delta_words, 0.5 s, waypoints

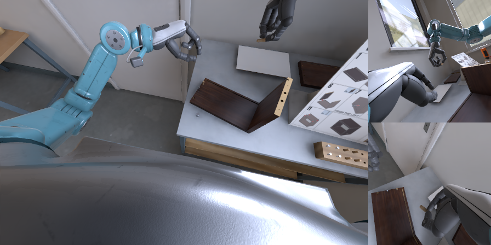R 233 244 343, -1 92 -38, -3 38 92, 0, tips 17 36 107, 19 53 108, 7 45 64. L 37 283 340, 71 70 -6, -64 61 -47, 0, tips 16 -36 122, 16 -57 123, 6 -43 73. Base. Head 12 69. Camera 1263, 0 93 36, 100 0 0

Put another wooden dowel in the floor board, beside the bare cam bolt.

R left 42 down 6 near 21 tipaway 11 cw 11 tipleft 11t501504498i501497498m500500500 L right 42 down 44 near 44 tipnear 1 cw 2 tipright 16 open 7t499505503i499494503m500500502 B500500500
